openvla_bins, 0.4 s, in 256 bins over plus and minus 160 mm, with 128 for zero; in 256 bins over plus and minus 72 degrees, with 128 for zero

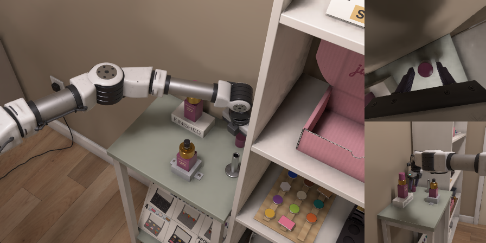R 189 48 1325, 13 51 85, 69 57 -45, 56. Camera 1095, 0 -63 -77

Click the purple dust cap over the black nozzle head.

128 132 133 128 128 128 72
